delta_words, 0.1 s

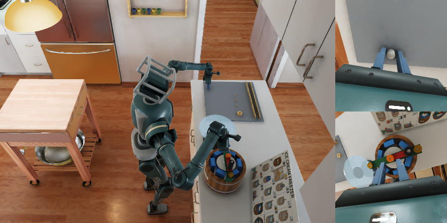R 324 1157 808, 42 91 8, -14 15 -98, 28. L 348 1481 1676, 11 99 -2, -17 0 -99, 29. Base. Camera 1507, 0 73 68, 100 0 0

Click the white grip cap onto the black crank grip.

R right 0 L right 0 close 19
